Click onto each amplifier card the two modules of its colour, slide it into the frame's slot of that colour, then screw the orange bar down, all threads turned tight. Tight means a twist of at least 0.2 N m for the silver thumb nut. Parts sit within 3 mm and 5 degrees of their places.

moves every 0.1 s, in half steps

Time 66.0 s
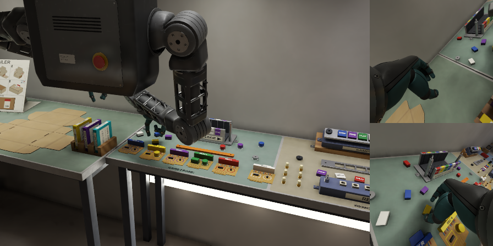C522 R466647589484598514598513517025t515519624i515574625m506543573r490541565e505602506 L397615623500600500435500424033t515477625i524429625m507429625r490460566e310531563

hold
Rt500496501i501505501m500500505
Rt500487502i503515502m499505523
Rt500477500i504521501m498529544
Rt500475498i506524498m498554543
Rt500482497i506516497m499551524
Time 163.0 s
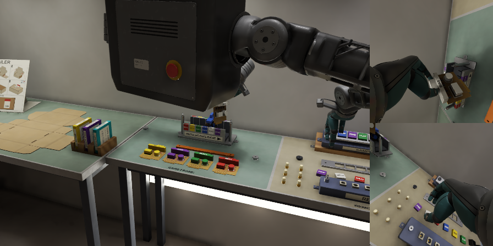C522 R622616508499600499528501596036t515521624i524572625m506573625r490540566e615539398 L539605590437568538438486422015t515475624i515434625m507455563r489458556e479536593

L486490607536450518500e562444479
L494506586532458513500e559476473
L498516558525468510500
L500516526
hold
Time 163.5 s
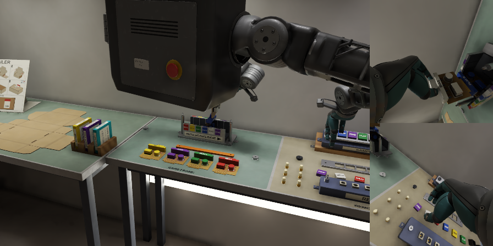C522 R622616508499600499528501596036t515521624i524572625m506573625r490540566e615539398 L537605605422554531463500407015t515475624i515434625m507455563r489458556e491531588

hold
hold
L504516500500500500500
L505532501498498501500
L504542500
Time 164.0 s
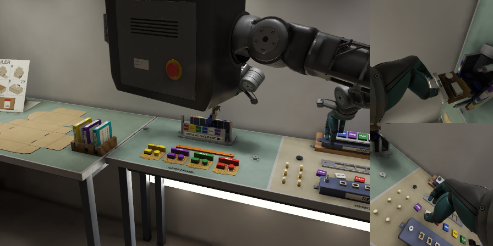C522 R622616508499600499528501596036t515521624i524572625m506573625r490540566e615539398 L537609606422554530464499407015t515475624i515434625m507455563r489458556e491533588

L502540499
L500534500
L500528500
L500520500
L500516500
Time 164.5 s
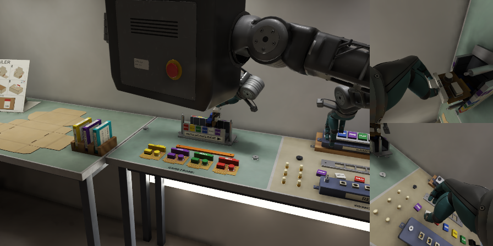C522 R622616508499600500528501596036t515521624i524572625m506573625r490540566e615539398 L537617605421554530464499407015t515475624i515434625m507455563r489458556e493539586

L500514500
L500514500
L502510499
L500506500
hold
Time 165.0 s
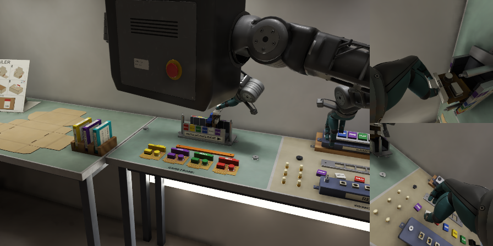C522 R622616508499600500528501596036t515521624i524572625m506573625r490540566e615539398 L537619605422554530464499407015t515475624i515434625m507455563r489458556e494541585

hold
hold
L500512500e509502495
L500526500
L502538499
L502544499
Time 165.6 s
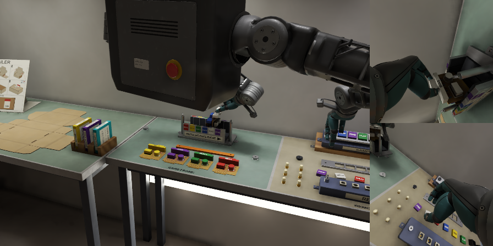C522 R622616508499600499528501596036t515521624i524572625m506573625r490540566e615539398 L537624605421554530464499407015t515475624i515434625m507455563r489458556e495543583

L502540499
L500532500
L500518500
hold
hold
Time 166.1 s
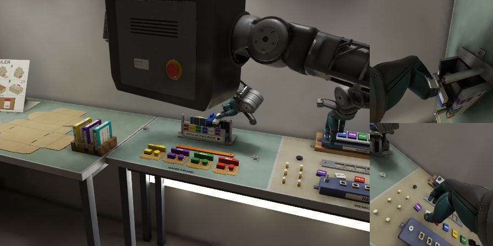C522 R622616508499600500528501596036t515521624i524572625m506573625r490540566e615539398 L537630605421554530464499407015t515475624i515434625m507455563r489458556e496548581

L500500500t502476492i504524491r500499500
L500498500t500492498i501509498r500499500
L500496500t500501500i500499500r500501500
L500490500t500503500i500497500r500501500
L500478500t500504500i500495500
L502468499t500514500i500485500m500501505r500501504
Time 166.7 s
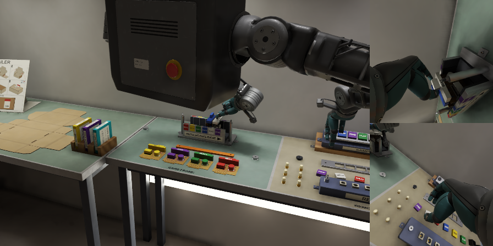C522 R622616508499600500528501596036t515521624i524572625m506573625r490540566e615539398 L537628605422554530463499407022t515479624i515429625m507455563r489458556e495546582

L507470493t500511500i500487500m500501506r501501505
L514478484497502499500t500506500i500493500m500500506r501501505
L524486471481514493500m500500506r500501506e495478510
L532490460468524487500m500500505e479468522
L530496453459530483500e468466529
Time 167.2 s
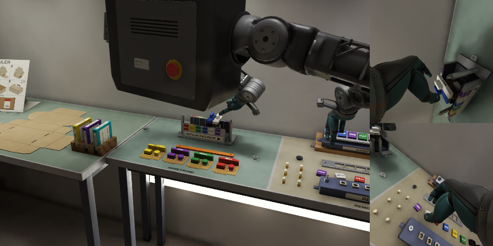C522 R622616508499600500528501596036t515521624i524572625m506573625r490540566e615539398 L543623599429563530453489412035t515488624i515419626m507456573r490460565e494541585

L527500448458532481500r500500501e459476529
L523502446458532481500
L522504447458532481500
L517508447456532482500m499500501
L514510447456532482500
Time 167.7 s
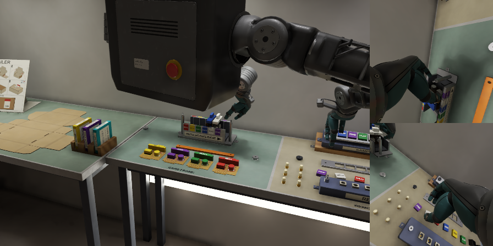C522 R622616508499600500528501596036t515521624i524572625m506573625r490540566e615539398 L549625585448583520428470437035t515488624i515419626m506456574r490460565e483537592

L509512445457532479500
L506514445457532479500
L503518447456532482500e446512514
L501520448456532482500e452514510
L497522448456532482500
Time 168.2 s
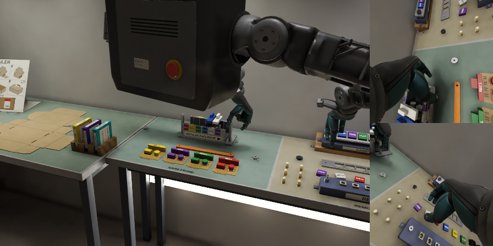C522 R622616508499600500528501596036t515521624i524572625m506573625r490540566e615539398 L551630570466594499410467473035t515488624i515419626m506456574r490460565e470540596

L492526449456532482500
L490530450456532482500
L490532452458532481500
L486534454458532481500
L484538458456532482500
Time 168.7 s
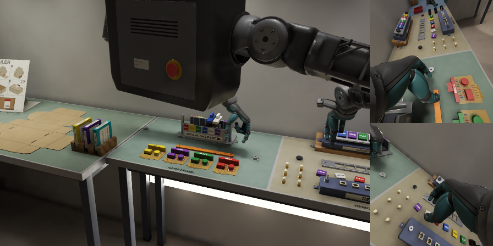C522 R622616508499600500528501596036t515521624i524572625m506573625r490540566e615539398 L549637557476593472403478510035t515488624i515419626m506456574r490460565e459548596

L484544465455532480500
L488548472458530481500
L490546480465526484500
L495536489473520486500
L500520496485512491500
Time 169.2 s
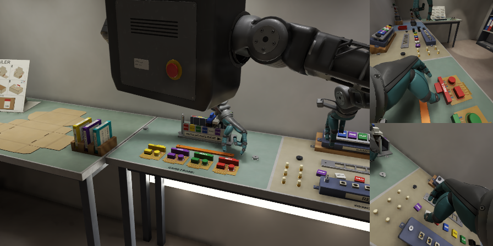C522 R622616508499600499528501596036t515521624i524572625m506573625r490540566e615539398 L547647551480584450406499534035t515488624i515419626m506456574r490460565e456566588

hold
L500500500
hold
hold
hold
L496518490t500495500i500505500
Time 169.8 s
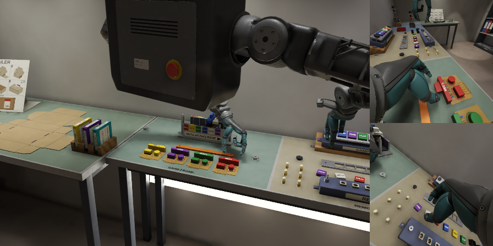C522 R622616508499600500528501596036t515521624i524572625m506573625r490540566e615539398 L547648551480584449406500535035t515488624i515419626m506456574r490460565e456567587

L493534481498498501500
L491536477t500495500i500505500
L495524484t500496500i500506500
Lt500496500i500506500
Lt500496500i500506500
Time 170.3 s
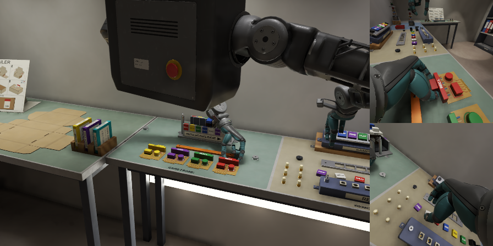C522 R622616508499600500528501596036t515521624i524572625m506573625r490540566e615539398 L545654548480583448406499535024t515481624i515427626m506456574r490460565e456571585

L500500500t500496500i500506500
Lt500496500i500507500
Lt500496500i500507500
Lt500495500
Lt501489497i502512496m500500499
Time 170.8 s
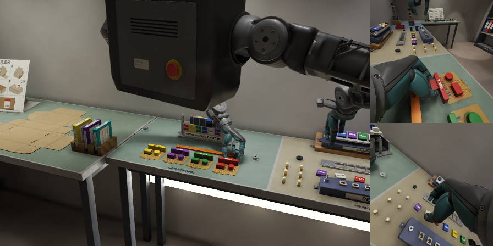C522 R622616508499600500528501596036t515521624i524572625m506573625r490540566e615539398 L545654547481584449406499535017t515477625i515433626m506456574r490460565e456571585

Lt502477493i504523491m501500497r500500497
Lt503467488i505532486
L499492498506500499500i505530487m500500497r500500497
L500480496517500494500i504531486m500500497r500500497e492468521
L496464490531500490500m500500497
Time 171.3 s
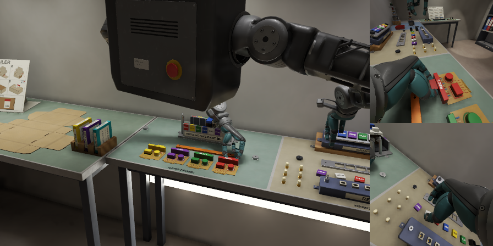C522 R622616508499600500528501596036t515521624i524572625m506573625r490540566e615539398 L545653547482586453406499534015t514476624i515435625m506456570r490460562e455569587

L493448485543500486500t504468488m500500497r500499497
L492438479546500484500e502404546
L492436475542502484500m500500497r500499497e502420534
L493438476536502485500e489458516
L489442481532500487500m500500497r500499498e478482506
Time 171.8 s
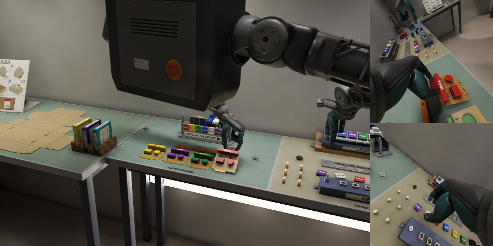C522 R622616508499600500528501596036t515521624i524572625m506573625r490540566e615539398 L544639543493599486406499535015t515475624i516435625m507456566r490458557e453551595

L482450502525492494500e468486505
L471456525520484502500e461484505
L454458547522470510500m500499499r500499499e450484502
L441454562532458513500
L439454573538452517500
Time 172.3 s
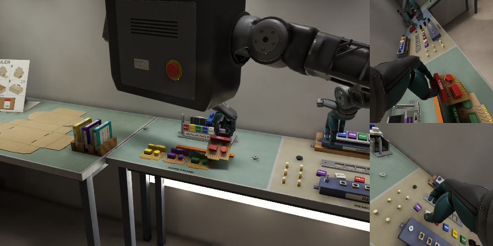C522 R622616508499600500528501596036t515521624i524572625m506573625r490540566e615539398 L534627551491599507402490516015t515475624i516435625m507455563r490457556e442547596

L442456578538450517500
L447458582538450517500
L449460585539448518500e500484504
L454462589539448518500e516480507
L459464593539450518500
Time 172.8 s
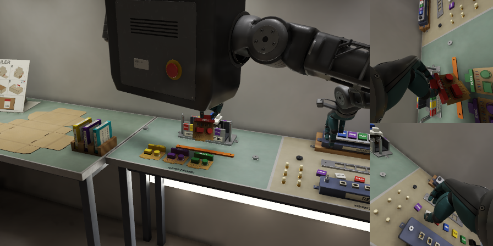C522 R622616508499600500528501596036t515521624i524572625m506573625r490540566e615539398 L520616572469590530408479468015t515475624i516435625m507455563r490457555e438543597

L463466597539450518500
L469468599539450521500
L475468602539448521500
L479470604539448518500
L485476605539450518500e549496503
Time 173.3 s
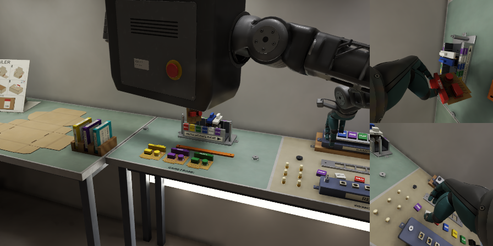C522 R622616508499600500528501596036t515521624i524572625m506573625r490540566e615539398 L511607597441571537435485426015t515475624i516435625m507455563r490457555e445542598

L489482605538452519500e555496502
L498492588532458518500t505468489e561494500
L503502566526466512500e564480501
L503506536516482507500e545480501
Le519488500
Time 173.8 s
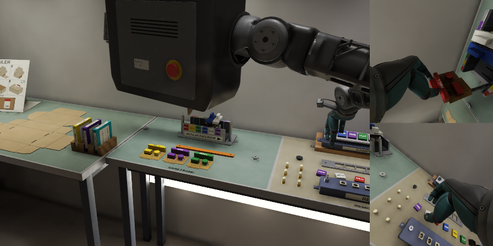C522 R622616508499600499528501596036t515521624i524572625m506573625r490540566e615539398 L509605616422555531463500407015t517476624i516435625m507455563r490457555e459539598

hold
hold
L500502500498500501500
L497516502494502501500
L495530503490502504500t501468488
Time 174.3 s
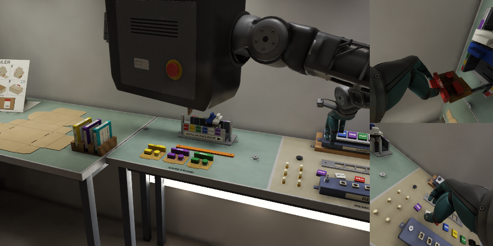C522 R622616508499600500528501596036t515521624i524572625m506573625r490540566e615539398 L509606616422554531463499407015t517476624i516435625m507455563r490457555e459539598

L495540503490502504500
L498540501
L500536500
L500526500
L502520499
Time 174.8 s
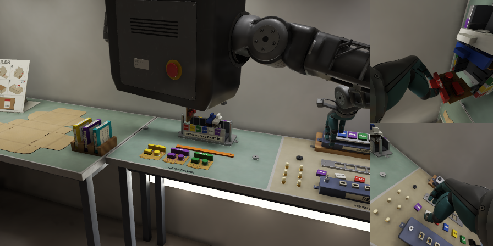C522 R622616508499600499528501596036t515521624i524572625m506573625r490540566e615539398 L508615617421554529462494408015t516476624i516435625m507455563r490457555e459543597

L502516499501500502500
L502516499
L502516499501500502500e512504497
hold
hold
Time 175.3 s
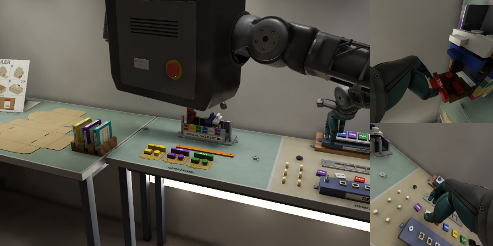C522 R622616508499600500528501596036t515521624i524572625m506573625r490540566e615539398 L509619617421553530462495408015t516475624i516435625m507455563r490457555e462545596

L500500500
hold
hold
L500514500
L500530500
L499542498
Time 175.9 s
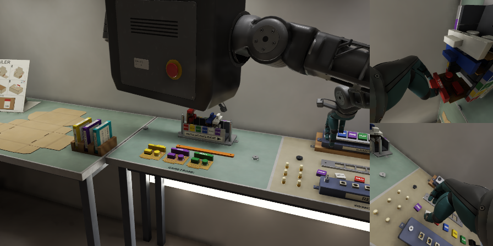C522 R622616508499600500528501596036t515521624i524572625m506573625r490540566e615539398 L509623617421553529462494408015t516475624i516435625m507455563r490457555e462546596

L500544500
L500542500
L502534499
L499518498
L500506500
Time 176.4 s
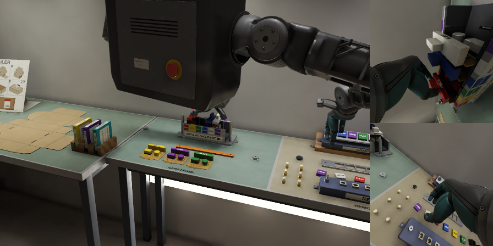C522 R622616508499600500528501596036t515521624i524572625m506573625r490540566e615539398 L509630617421553530462495408015t516476624i515435625m507455563r490457555e465551594

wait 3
L498500501t500483496i502516495
L498498501t501500500i500501500
L498496501t500502500i500498500
L498492501t500504500i500496500
L498480501t499508500i500490500m500500502r500501502
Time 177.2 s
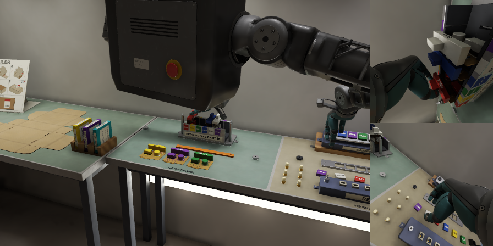C522 R622616508499600500528501596036t515521624i524572625m506573625r490540566e615539398 L509630617421553529462494408020t516479624i515432625m507455563r490457555e464551594

L500466500t499512500i500485500m500501506r500501505e498478508
L501464495t499508500i500489500m500500506r500501505
L503468486497502499500t500503500m500500506r500501505
L506474468481512493500m500501505r500501505
L510478452468524487500t500499500m500501504r500501504
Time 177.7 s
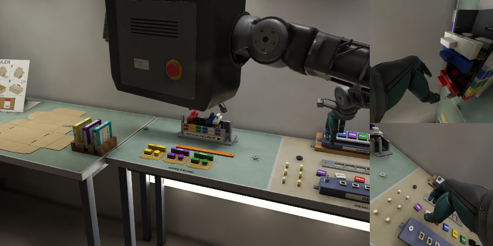C522 R622616508499600500528501596036t515521624i524572625m506573625r490540566e615539398 L510622614423556529459491409036t515489625i515419626m507456572r490459563e461546596

L510486443459530483500r500501503
L510494440458532481500
L511502442456532482500
L512504443456532482500e447484502
L512508443456530482500e446486500
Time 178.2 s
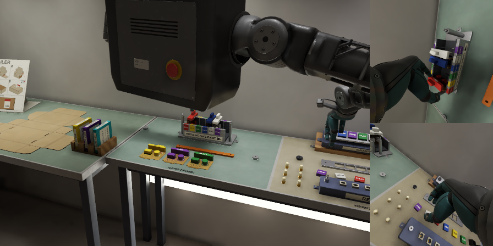C522 R622616508499600500528501596036t515521624i524572625m506573625r490540566e615539398 L513622599441577524434470432035t515488625i515419626m507456574r490460566e446541598

L512512443458530481500e447492497
L511516444458530481500e447498495
L509518445456532482500e449498494
L510520447456532482500e455502492
L511524449456532482500e464506491
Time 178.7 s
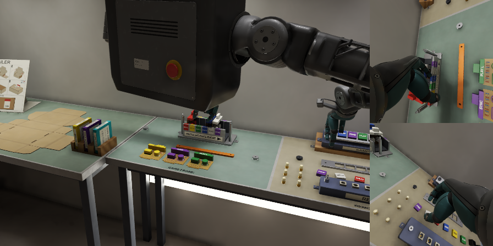C522 R622616508499600500528501596036t515521624i524572625m506573625r490540566e615539398 L517626584458591506414463465035t515488625i515419626m507456574r490460566e434540597

L511528449455530480500e471508492
L512528451455530480500
L510532452456530482500
L510536454456532482500
L511540456458532481500
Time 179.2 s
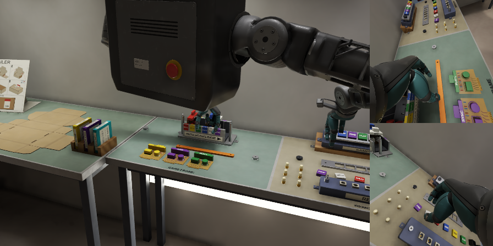C522 R622616508499600500528501596036t515521624i524572625m506573625r490540566e615539398 L520633570472594480404472503035t515488625i515419626m507456574r490460566e431543595

L511542460457532479500
L509548464455532480500
L508552471458530481500
L506548480465526484500
L504536488473520486500
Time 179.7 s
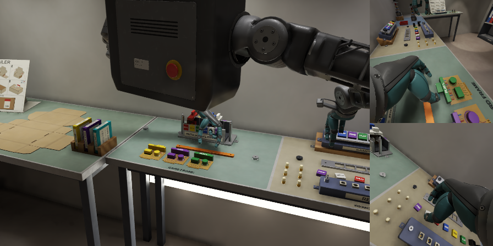C522 R622616508499600499528501596036t515521624i524572625m506573625r490540566e615539398 L523645562478586455406493534035t515488625i515419626m507456574r490460566e436557591

L501520497
L500508500495504496500
hold
hold
hold
L494518490499498503500t500495500i500505500
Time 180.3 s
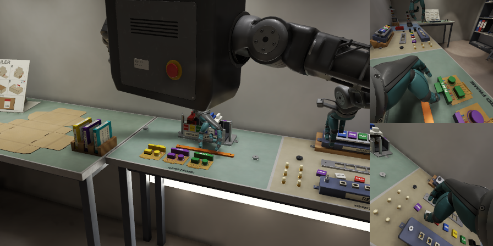C522 R622616508499600500528501596036t515521624i524572625m506573625r490540566e615539398 L523648561479584450408500539035t515488625i515419626m507456574r490460566e437561590

L491534482
L491538477i500505500
L495524484t500496500i500506500
L496512493t500496500i500506500
Lt500496500i500506500
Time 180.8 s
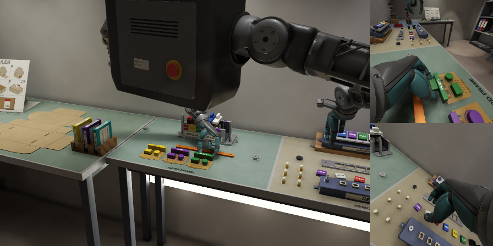C522 R622616508499600500528501596036t515521624i524572625m506573625r490540566e615539398 L521654558478584450407499538024t515481625i515427626m507456574r490460566e437565588

Lt500496500i500506500
Lt500495500i500506500
Lt500495500i500506500
Lt500499500i500502500
Lt501488497i502513496m500500499r500500499
Lt502476493i504524491m500500497r500500497
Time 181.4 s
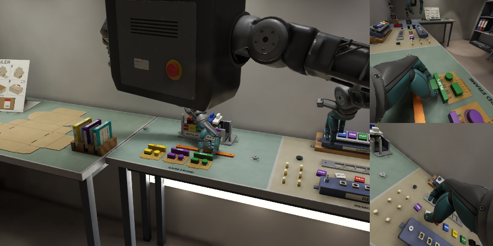C522 R622616508499600500528501596036t515521624i524572625m506573625r490540566e615539398 L521654558478584450407499538016t515477625i515434626m507456574r490460566e437565588

Lt503467488i506531486
L499492498505500497500m500500497r500500497
L500480496516500492500t503467488i506531487m500500497r500500497e484472512
L496464490530500488500m500500497
L492448486542500484500m500500497r500499497
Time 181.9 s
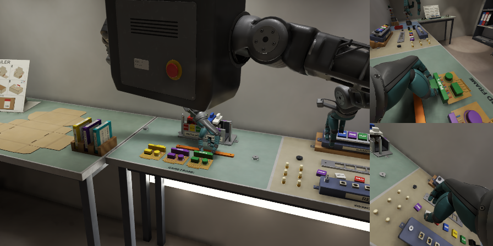C522 R622616508499600500528501596036t515521624i524572625m506573625r490540566e615539398 L521651557482589459407499538014t515475624i515435625m507456569r490460561e434560590

L490436480545500482500e459426521
L490432476542502481500t503468488i506532486m500500497r500499497e464434515
L492434475539502483500e465454505
L493438481532498487500m500500497r500499498e462474495
L494444494523492495500e468484494
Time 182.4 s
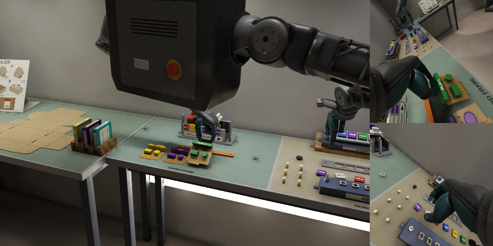C522 R622616508499600500528501596036t515521624i524572625m506573625r490540566e615539398 L519635553496600492407499538014t515475624i515435625m507456564r490458557e424546592

L491446512521482504500e473486493
L485442533526466512500m500499499r500499499
L480438547534454517500
L478442560538448517500
L483446569540448515500
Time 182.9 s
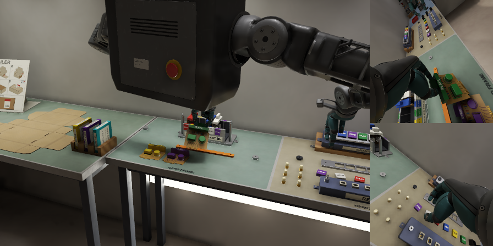C522 R622616508499600500528501596036t515521624i524572625m506573625r490540566e615539398 L515621562485598515402484508015t515475624i515435625m507455563r490457556e419543591

L488454573538448517500
L493458577539448518500
L499464578539448518500e563502522
L505468581538448519500e579502522
L512472584538450519500e591494522
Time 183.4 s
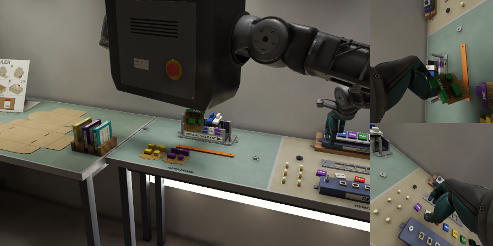C522 R622616508499600500528501596036t515521624i524572625m506573625r490540566e615539398 L512610581461586533412476458015t515475624i515435625m507455563r490457556e430544595

L519474585538450519500e598496518
L524478586540450520500e601504511
L530482584539448518500e605508504
L539488584538448519500e613508497
L542498573535452519500e622486493
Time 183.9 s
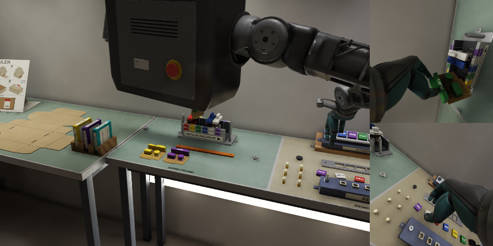C522 R622616508499600499528501596036t515521624i524572625m506573625r490540566e615539398 L517604603433566535444486419015t516475624i515435625m507455563r490457556e454544597

L539508556531460516500e620462490
L527508537523472511500e594454489
L513506520513486506500e553476491
Le517492497
L498500501500500500500
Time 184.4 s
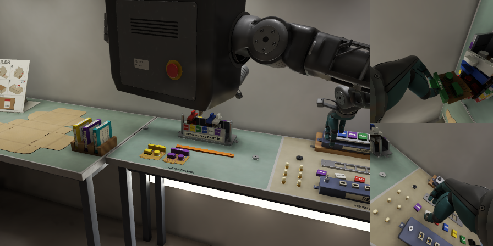C522 R622616508499600499528501596036t515521624i524572625m506573625r490540566e615539398 L522605611421554529464497407015t516475624i515435625m507455563r490457556e473538595

hold
hold
hold
L505518497502500499500e516500495
L507534496503500498500e525500492
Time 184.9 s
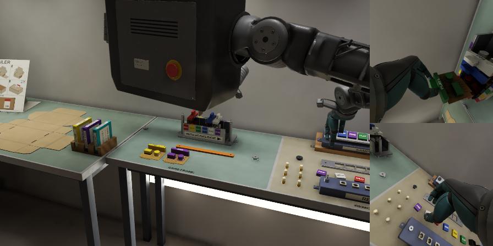C522 R622616508499600500528501596036t515521624i524572625m506573625r490540566e615539398 L522606611421554529464497407015t516475624i515435625m507455563r490457556e474537595

L507544496503500498500e523508491
L502542499e518516491
L500536500e512518493
L501524502e504516495
L500518500e501512497
